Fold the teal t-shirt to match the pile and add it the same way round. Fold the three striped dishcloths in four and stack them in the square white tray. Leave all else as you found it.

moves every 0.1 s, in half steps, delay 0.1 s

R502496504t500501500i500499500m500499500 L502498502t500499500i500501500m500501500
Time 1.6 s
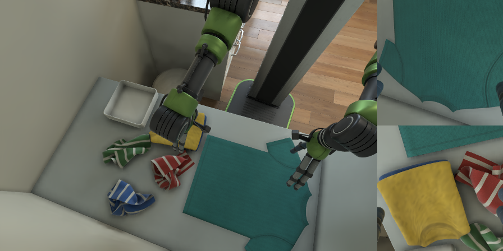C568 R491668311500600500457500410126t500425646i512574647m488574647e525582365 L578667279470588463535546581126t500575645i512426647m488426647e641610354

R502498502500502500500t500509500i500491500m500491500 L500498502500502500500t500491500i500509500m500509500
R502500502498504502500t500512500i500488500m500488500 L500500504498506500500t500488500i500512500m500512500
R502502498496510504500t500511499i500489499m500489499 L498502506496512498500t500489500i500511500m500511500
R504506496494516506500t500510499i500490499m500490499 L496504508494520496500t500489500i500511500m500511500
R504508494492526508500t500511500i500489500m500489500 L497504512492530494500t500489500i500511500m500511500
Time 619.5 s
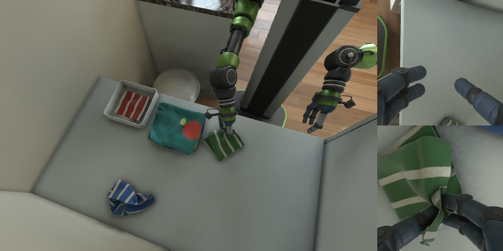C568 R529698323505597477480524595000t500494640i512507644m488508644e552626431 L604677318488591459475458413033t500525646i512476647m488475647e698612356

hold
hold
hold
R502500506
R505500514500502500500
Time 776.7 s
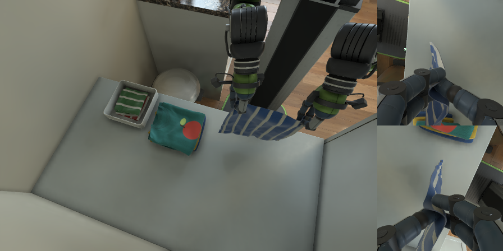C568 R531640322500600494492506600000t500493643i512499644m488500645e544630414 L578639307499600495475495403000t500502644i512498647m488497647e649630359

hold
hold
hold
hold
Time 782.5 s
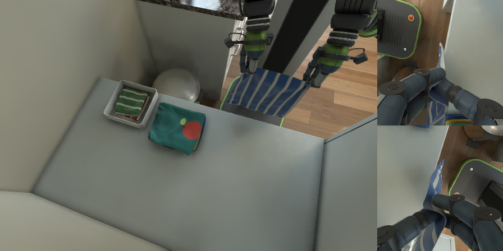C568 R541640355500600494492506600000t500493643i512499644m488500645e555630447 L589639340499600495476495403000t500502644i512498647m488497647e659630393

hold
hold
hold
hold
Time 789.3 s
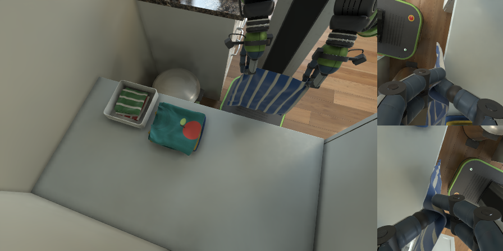C568 R542642356500600494492506600000t500493643i512499644m488500645e555630449 L589641340499600495476495403000t500502644i512498647m488497647e661630393

R509536512 L508538504
R508540508500502500500 L508542502
R506542504 L508542498
R506542498 L506540494
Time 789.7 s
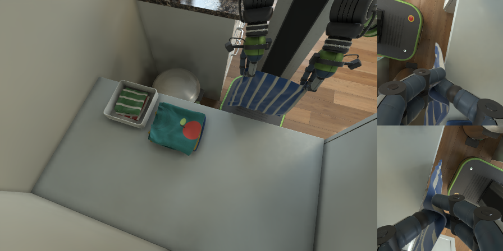C568 R543647357501600495493505600000t500493643i512500644m488500645e556629454 L590647341499600495476495403000t500502644i512498647m488497647e664630395

R503542486498502500500 L505540484498500500500
R501540476 L500536472496500502500
R496536466496504500500 L496534464
R494530460 L494530460
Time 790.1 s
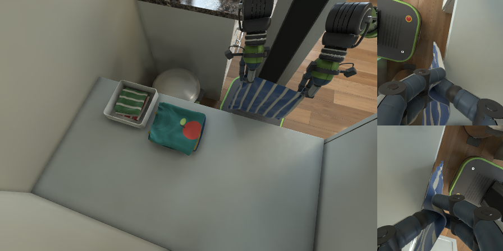C568 R543654355501600494494506600000t500493643i512500644m488500645e556629455 L591653338498600494476494403000t500502644i512498647m488497647e667629397

R492526458496504500500 L494526458
R492522458 L492520458498500500500
R490520459 L491518456
R489516457498502500500 L489516457496500500500
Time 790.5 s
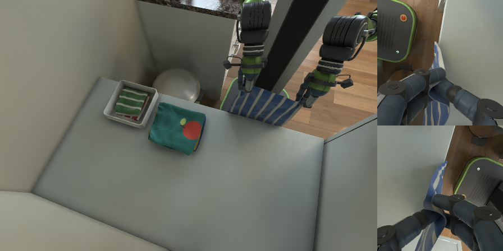C568 R542658348501600493496507600000t500493643i512500644m488500645e555630451 L590657331498600493476493403000t500502644i512498647m488497647e664630397

R489514455498504500500 L489514455
R487514453 L489514455
R487514455 L489514455
R487514455498502500500 L489514455
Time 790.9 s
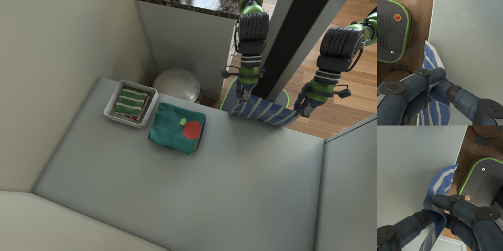C568 R540661341501600492497508600000t500493643i512500644m488500645e554630445 L588660324498600492476492403000t500502644i512498647m488497647e660630395

R487514455498502500500 L487516457
R487516457 L488518459498500502500
R488518459498504500500 L488520459
R488522461 L490522461496500500500
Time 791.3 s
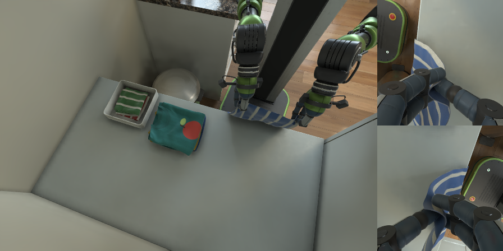C568 R538663333501600492498508600000t500493643i512500644m488500645e553631439 L586663317498600492476492403000t500502644i512498647m488497647e656631392

R488522461496504500500 L490522461
R490524461 L490524463496502500500
R490526461496502502500 L490526463
R490528461496502502500 L488528463496500502500
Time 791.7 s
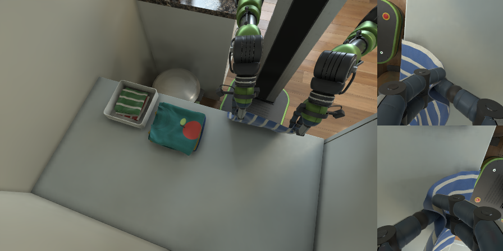C568 R536667327501600491500509600000t500493643i512500644m488500645e552631434 L584666310498600491475490404000t500502644i512498647m488497647e653631389

R488528463 L488528463
R488528463496502500500 L488530463
R488528463 L488528463
R488530463496502500500 L488528463496500500500
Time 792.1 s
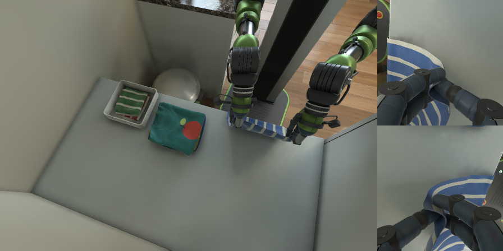C568 R534672321500599489501511599000t500493643i512500644m488500645e551630429 L582671304497599489476489404000t500502644i512498647m488497647e650631387

R488528463 L490528465
R488528465498504500500 L490528463
R488528465498504500500 L490528465
R488530465498504500500 L488528465498500502500
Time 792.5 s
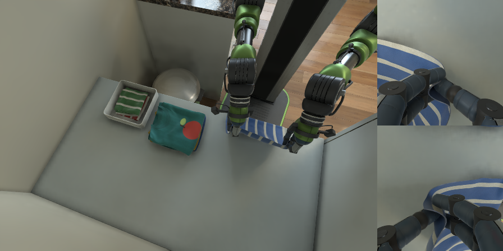C568 R532676315500599488502512599000t500493643i512500644m488500645e550630424 L580676298497599488476488404000t500502644i512498647m488497647e647630384

R488530463 L488528465
R490528465498504500500 L488530467
R490526469 L490526467496500500500
R492524472498504500500 L490524471
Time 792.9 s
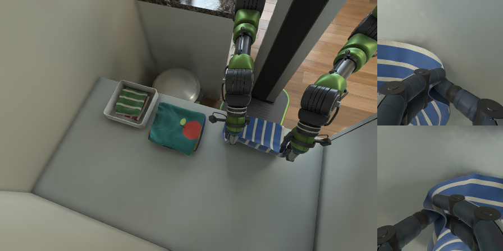C568 R530681309500599487504513599000t500493643i512500644m488500645e549629419 L578680293496599488476487404000t500502644i512498647m488497647e644630380

R493520476 L493518476
R495516480 L493514482
R495510488498502500500 L497510488
R498506492 L498508492
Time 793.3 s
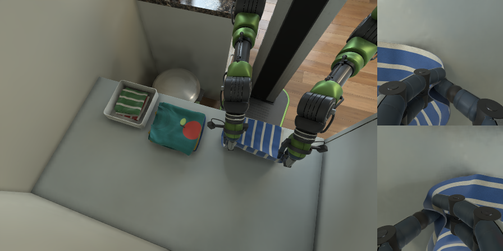C568 R529685305500599487505513599000t500493643i512500644m488500645e548628415 L577683289497599487476486404000t500502644i512498647m488497647e642629377

R498502496
hold
hold
hold
hold
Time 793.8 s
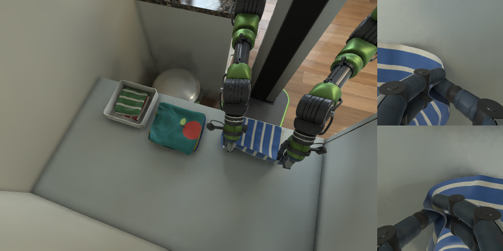C568 R528685304500599486506514599000t500493643i512500644m488500645e548628414 L576684288497599486476486404000t500502644i512498647m488497647e641629376

hold
L500498502
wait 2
R502498506 L500498506
R503498510498498502500 L503498512
R505500520496498502500 L505498520498502502500
R508500528494496500500 L508498530496502502500
R510500535494496500500 L510500537494500502500
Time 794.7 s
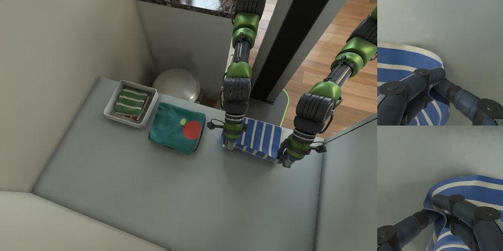C568 R529685305499599485505515599000t500493643i512500644m488500645e548628415 L577684289496599486476486404000t500502644i512498647m488497647e641629377

R510500539494496500500 L511502545494500500500
R508500542494496500500 L511502545492500500500
R509502544492494500500 L513504545492500500500
R509502544492494500500 L513506545492500502500
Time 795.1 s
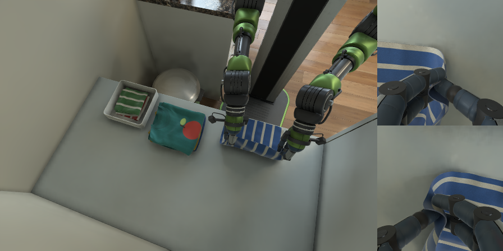C568 R530685311499598482503518598000t500493643i512500644m488500645e550630422 L578684295496598483476482405000t500502644i512498647m488497647e646630382

R511504543490494501500 L513506545492500502500
R510506541490496501500 L511510545490500503500
R510512541488496499500 L511512545488500503500
R510516541488498499500 L511516545488500505500
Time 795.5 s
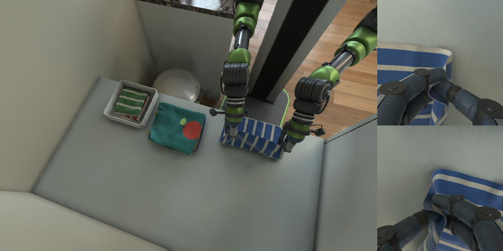C568 R532686317500597477500523597000t500493643i512500644m488500645e551631430 L580686302495597478476477406000t500502644i512498647m488497647e651631388

R510520539486498499500 L511520545488500505500
R510522539486498501500 L511522543488502505500
R508524540486496501500 L510524541486500503500
R508524538486496501500 L510526541486500503500
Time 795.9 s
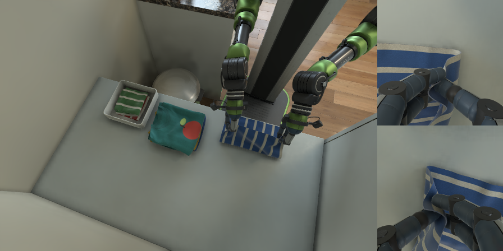C568 R533689323501595470499530595000t500493643i512500644m488500645e553631439 L581689309492596472476471407000t500502644i512498647m488497647e657631392

R508524538486498499500 L510526539486500503500
R508526538486498499500 L512528539486500503500
R508526536486498499500 L510528539486502505500
R508528534486498501500 L510530537486500505500
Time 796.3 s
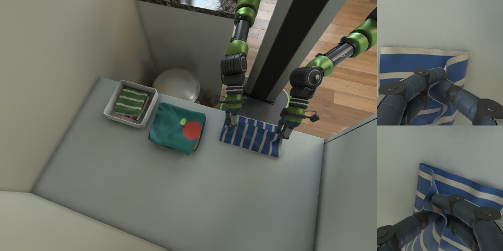C568 R534693328502593463497537593000t500493643i512500644m488500645e555630446 L583693314491593465477464410000t500502644i512498647m488497647e662630395

R508530534486498501500 L510528537486500505500
R508528532486498501500 L510530533486500503500
R508526530488498499500 L510526529488500503500
R505520522490500499500 L505520524490500503500
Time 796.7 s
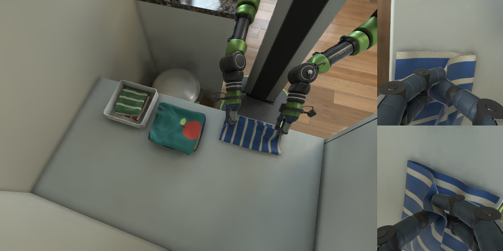C568 R535698333502590457496543590000t500493643i512500644m488500645e557629452 L584698319489590458478457413000t500502644i512498647m488497647e667629397

R505514516 L505514518
R503508510496500500500 L503508510496500502500
L502504506
R500500502
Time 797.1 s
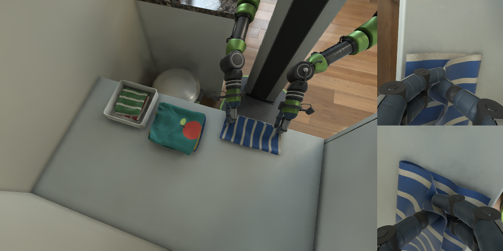C568 R536700335502588453496547588000t500493643i512500644m488500645e558629454 L585700322488588455479453414000t500502644i512498647m488497647e668629396

hold
hold
R502498502498500500500 L500500502
R505500510494500500500 L502500508494500500500
R507502518490500501500 L505502516490500503500
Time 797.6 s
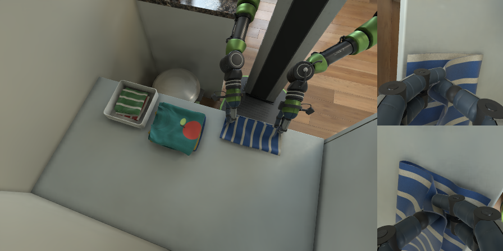C568 R536700335502588453496547588000t500493643i512500644m488500645e558629454 L585700322488588455479453414000t500502644i512498647m488497647e669629397

R507502524486500499500 L507502520486500503500
R505502524486500499500 L507500522486500503500
R503500518 L505500516488500503500
R503500510492500500500t500523486i500482490m500482489 L505500512t500474483
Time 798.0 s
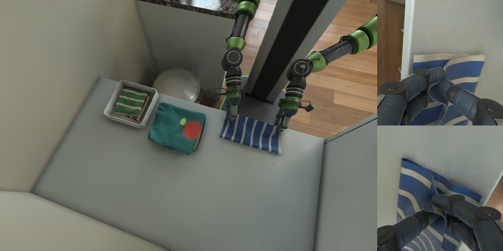C568 R537700338503585447496553585000t500493643i512500644m488500645e560628457 L586700325487585449479447418000t500501644i512498646m488497647e670629396

R502500508t500516491i500490494m500490493 Lt500483489i500514491m500516490
R502500508t500504498i500502499m500501499 L502500506t500495497i500505497m500506496
R501498510500500500500t500489503i500516502m500516502 L504500508t500514502i500488500m500489499
R501498510t500493503i500512502m500512502 L505498510t500508502i500495500m500496499
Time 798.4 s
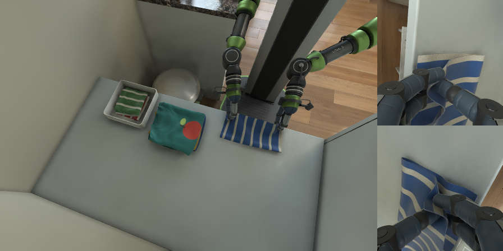C568 R537701339503584445496555584000t500494643i512502644m488502645e560628459 L586700326487584447480445419000t500502643i512496646m488495647e671629396

R501498510t500485503i500518502m500518501 L505498510t500518503i500486501m500488500
R503498510t500494501i500507501m500507501 L505498510t500508501i500494500m500495500
R503500510t500493500i500507500m500507500 L503500510t500511500i500490500m500490500
R503500510 L503500510t500503500i500497500m500496500
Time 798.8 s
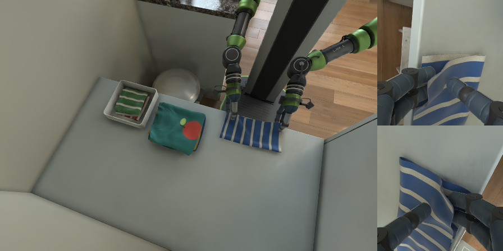C568 R537700341503584446496554584020t500481646i512518647m488518647e561627460 L587700327487584447480445419014t500517646i512485647m488486646e672628396

R501500510t500497500i500504500m500503500 L503500510t500505500i500494500m500493500
R501500512t500497500i500503500m500503500 L505500510t500503500
R501498518t500498500 L507498514t500503500i500496500m500496500
R504496526t500498500i500502500m500502500 L509498520t500503500i500497500m500497500
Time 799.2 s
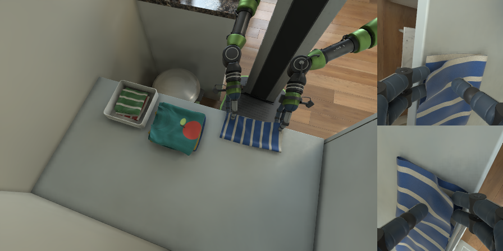C568 R537700342503584446496554584028t500477646i512522647m488522647e562627461 L587700328487584447480445419026t500522646i512479647m488479646e673628395

R504496532 L511496523t500502500
R504496534t500499500m500501500 L514496527i500498500
R504496536i500501500m500501500 L514496527t500501500m500499500
R504496534 L511496525
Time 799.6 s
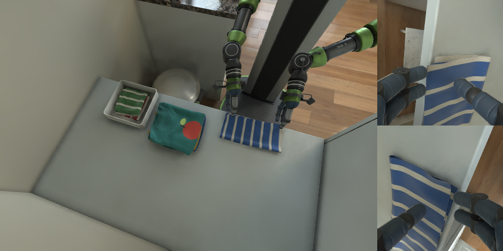C568 R538700347503584446496554584031t500475646i512523647m488523647e563626464 L589700332486584447480445419031t500525646i512477647m488477646e676628395

R504496526 L509498518
hold
hold
hold
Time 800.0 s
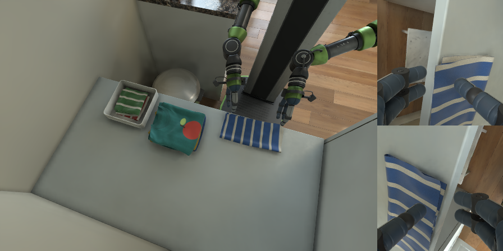C568 R538700351503584446496555584031t500475646i512524647m488524647e565625467 L590700334486584447480445419032t500525646i512476647m488476647e678627394

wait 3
R500502502
hold
hold
R498500500
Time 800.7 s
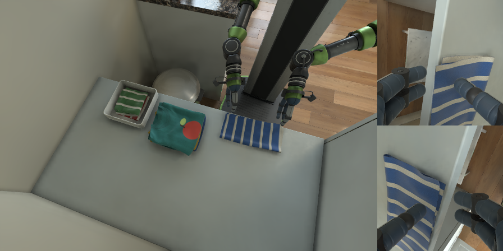C568 R538700351503584446496554584031t500475646i512524647m488524647e566625467 L590700334487584447480445419032t500525646i512476647m488476647e678627394

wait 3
R502498500t500496500i500504500m500504500 L500498502
R504496500502498500500 L502496504
R510492497504494502500 L502494504502500500500
R514488493506490502500 L504494506
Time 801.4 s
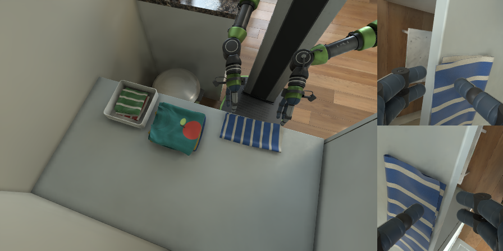C568 R538700351503584446496554584038t500472646i512527647m488527647e566625467 L590699335487584447480445419032t500525646i512476647m488476647e678627394

R519482489506486502500t500499500 L506490506
R523478487510484501500 L510488507504500500500
R525476487512482501500 L513486509
R529474484514480503500 L513484509506500498500
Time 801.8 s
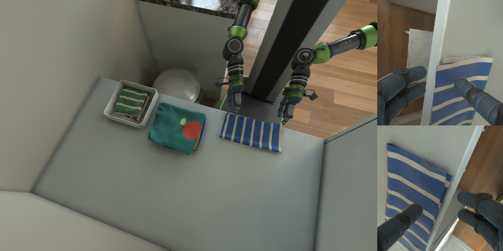C568 R541697349506586450489551586040t500471646i512528647m488528647e564625467 L591698335487584448480447418032t500525646i512476647m488476647e680627394

R531476482514478503500 L515484511
R533478480514476503500 L515482511504500498500
R533482480516476503500 L515482511504500500500
R533484480516476503500t500496500i500504500m500504500 L515482509506500500500
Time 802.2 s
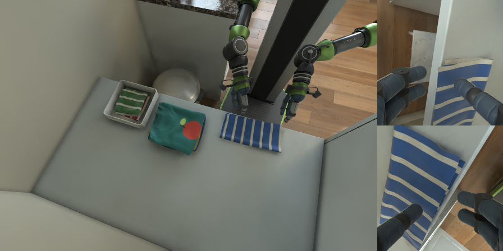C568 R546694346510590457478544587040t500471646i512528647m488528647e562626465 L593696337488586450479449417032t500525646i512476647m488476647e682626395

R533490480514476503500t500495500i500505500m500505500 L515482509
R533494478514476505500 L515482509506500498500
R533498476512474505500 L515482509506500498500
R533498476512474507500 L515482511506500498500
